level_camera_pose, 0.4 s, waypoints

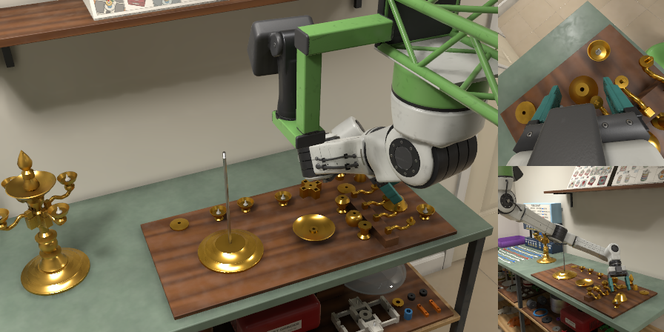R 385 965 1360, 61 79 -10, -16 0 -99, 82. Base. Camera 1035, -2 54 84, 100 4 0
R596741590561579490484500401082 B500500500

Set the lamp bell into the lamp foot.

R598750590561579491485500401082
